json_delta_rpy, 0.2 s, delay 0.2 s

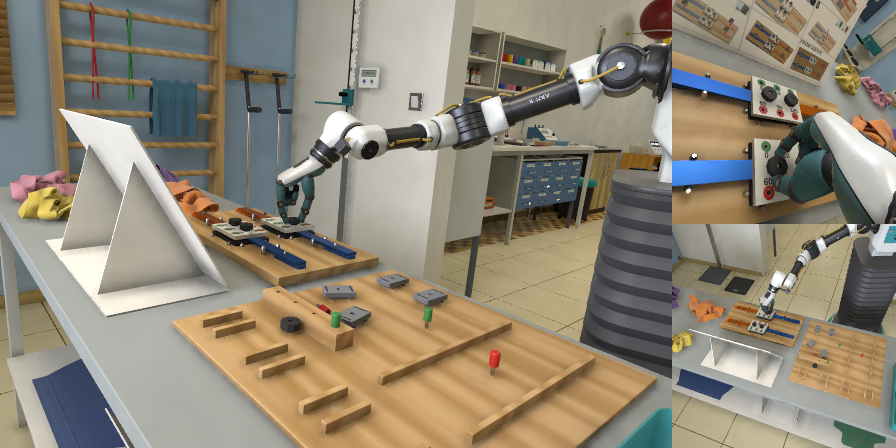R 386 -758 60, 0 0 -100, 64 -77 0, 9, tips 10 29 125, 21 62 126, 7 44 69, -10 42 62, -22 41 56. Base. Camera 1264 -149 315, -84 -48 -24, -51 86 7

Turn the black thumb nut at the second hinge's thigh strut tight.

{"arm": {"grip": 0.06, "thumb": {"thumb_x": -3.1, "thumb_y": -16.1, "thumb_z": 3.9}, "index": {"index_x": -1.9, "index_y": 15.1, "index_z": 3.7}}}
